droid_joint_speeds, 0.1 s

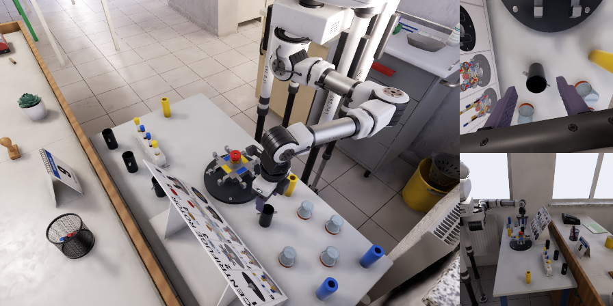R joints -86 95 85 110 84 93 62, 643 236 121, 0 0 -100, -100 -5 0, 61. Torso joints 612. Base. Camera 1035 432 774, -51 -44 -74, -68 74 2

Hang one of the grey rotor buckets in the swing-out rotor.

[0.00, -0.01, 0.03, -0.08, 0.02, -0.02, -0.09, 0.45, 0.000, 0.000, 0.000, 0.00]
